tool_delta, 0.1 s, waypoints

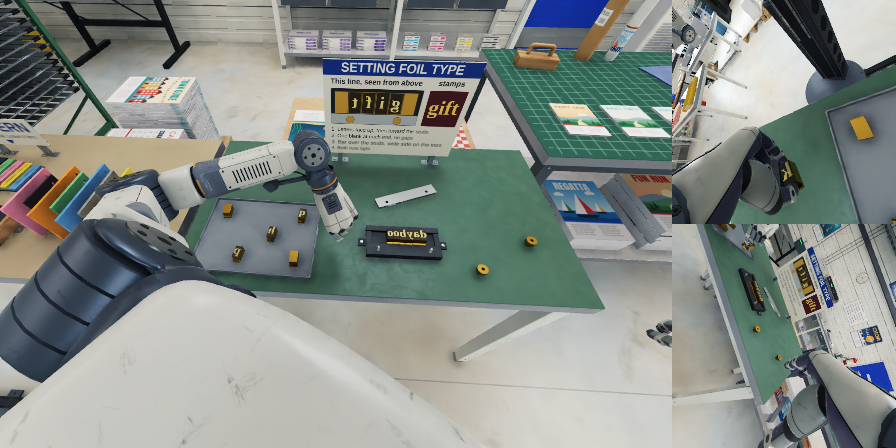R 524 440 57, 34 91 25, -41 -10 91, 96, tips 15 -12 123, 21 106 124, 4 106 125, -13 107 122, -28 104 102. L 1 555 394, 13 94 31, -38 -24 89, 17, tips 15 -25 124, 15 -68 125, 7 -45 63, -10 -41 57, -21 -41 51. Base. Head 37 54. Camera 649, 0 81 59, 100 0 0

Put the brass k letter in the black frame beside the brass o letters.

R500500500500501501500t500500500i500500500 L477495505502501460486t501483495i502518495m500500500r500500500l500500499 B500500500 E501499
